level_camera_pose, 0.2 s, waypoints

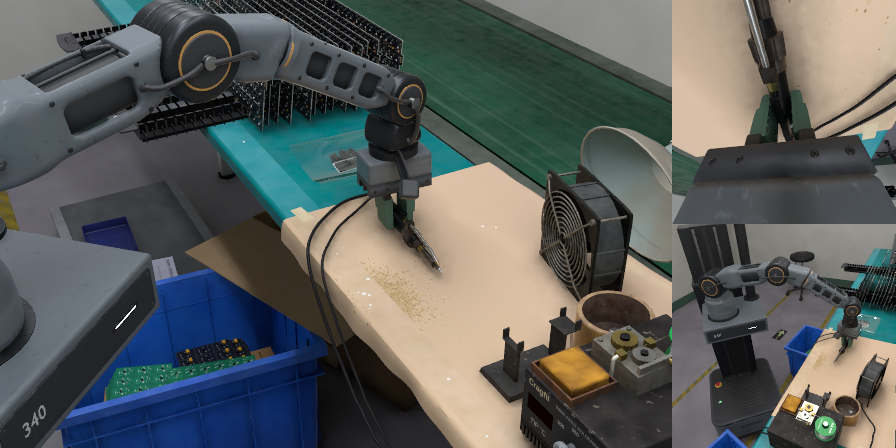R 59 669 1101, 2 100 -2, -94 1 -33, 20. Camera 685, -2 53 85, 100 4 0
R515667525502600498406501467020

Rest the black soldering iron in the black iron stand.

R515667525502600498406501467000
